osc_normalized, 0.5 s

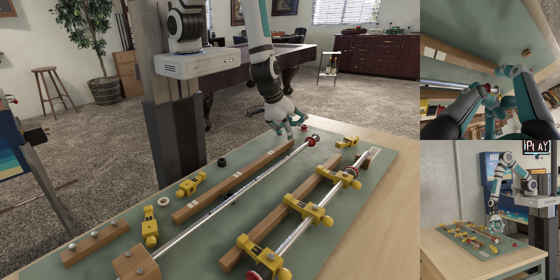R 497 76 82, 15 40 -91, 30 85 42, 39, tips 0 28 100, 27 -9 147, 16 22 108, -16 22 108, -27 -9 147. Base. Camera 865 -600 452, -67 58 -47, 67 74 -6

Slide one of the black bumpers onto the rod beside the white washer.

[0.077, -0.596, -0.009, -0.022, 0.032, -0.547, 0.51, 0.000, 0.000, 0.000, 0.000, 0.000, 0.000, 0.000, 0.000, 0.000, 0.000, 0.000, 0.000, 0.000, 0.000, 0.000, 0.000, 0.000, 0.000]
